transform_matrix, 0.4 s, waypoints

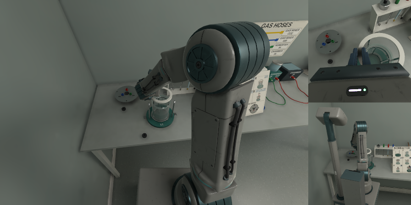R 550 170 223, 71 -9 -70, -13 -99 -1, 12. Base. Camera 2 150 734, 67 0 -74, 1 -100 0
matrix: 0.691 -0.128 0.712 0.550 -0.093 -0.992 -0.088 0.170 0.717 -0.006 -0.697 0.223; gripper: 0.012
base: 0.000 0.000 0.000

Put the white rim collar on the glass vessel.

matrix: 0.697 -0.132 0.705 0.542 -0.094 -0.991 -0.092 0.169 0.711 -0.003 -0.703 0.200; gripper: 0.000
